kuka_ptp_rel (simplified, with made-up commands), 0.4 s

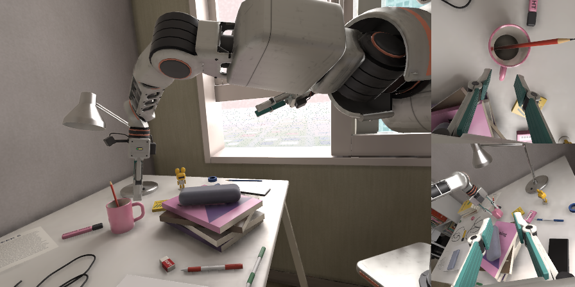R joints 80 1 -72 94 -131 44 28, 520 300 330, 18 93 -32, 85 -31 -43, 40. L joints -31 106 13 75 123 -80 109, 470 776 113, -1 17 -99, 100 8 1, 44. Torso joints 222. Camera -301 705 379, 95 -25 -18, -27 -96 -9

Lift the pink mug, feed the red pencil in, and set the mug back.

R: PTP_REL {A1 0.38, A2 0.20, A3 -0.70, A4 -0.11, A5 0.44, A6 -0.82, A7 0.61}
L: PTP_REL {A1 9.58, A2 0.96, A3 -2.38, A4 1.99, A5 3.06, A6 -9.02, A7 4.10}
SET_torso({t1 1.0})
